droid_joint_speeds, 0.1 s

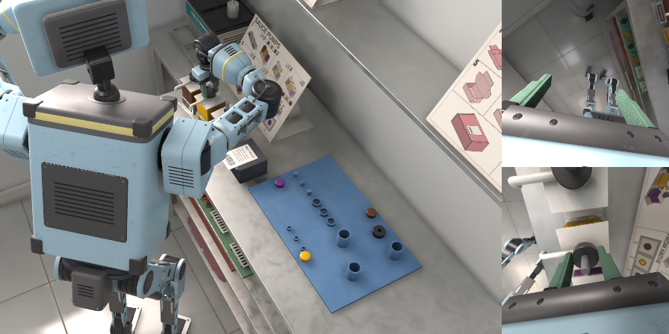R joints 109 30 -82 88 -97 95 5, 554 -153 162, 1 -1 -100, 79 -61 1, 41. L joints 137 53 -70 119 122 -115 75, 358 243 407, 0 0 -100, 0 -100 0, 110. Torso joints 417. Base. Camera -948 -633 1578, 64 14 -76, 22 -97 1

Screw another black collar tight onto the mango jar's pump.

[-0.04, -0.03, 0.05, 0.06, -0.11, 0.07, 2.04, 0.71, 0.00, 0.00, 0.00, 0.00, 0.00, 0.00, 0.00, 0.00, 0.000, 0.000, 0.000, 0.00]
